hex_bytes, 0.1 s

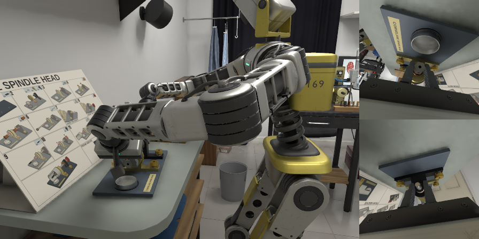R -134 304 865, -6 70 -71, 100 0 -9, 22. L -149 307 681, 6 75 66, -100 1 8, 25. Base. Camera 1229, -1 26 97, 100 2 0

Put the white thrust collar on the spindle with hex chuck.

7F580280B800800800FFC800800800800800800FDF800800800
